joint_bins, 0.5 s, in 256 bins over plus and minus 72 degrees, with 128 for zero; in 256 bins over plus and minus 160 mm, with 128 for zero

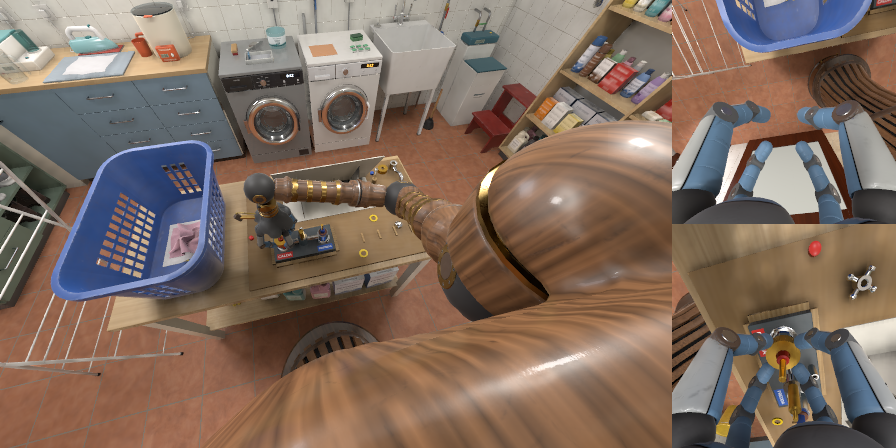R joints 37 49 -90 113 52 -105 144, 541 -35 905, 0 0 -100, 30 -95 0, 48, tips 0 -35 179, 34 0 179, -1 32 178, -34 -1 179. L joints 102 101 -65 132 115 -100 144, 386 480 1306, 0 0 -100, 34 -94 0, 60, tips 0 40 178, 40 0 178, 0 -40 179, -40 0 178. Torso joints 420. Base. Head -28 58. Camera 96 -29 1649, 46 -25 -85, -47 -88 0

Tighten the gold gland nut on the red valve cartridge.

126 147 115 128 142 144 41 66 128 126 128 130 128 128 128 130 128 126 128 128 128 128 128 128 128 128 128 78 128 128 128 128 128 128 128 128 128 128 128 128 129 128 128 128 128 128
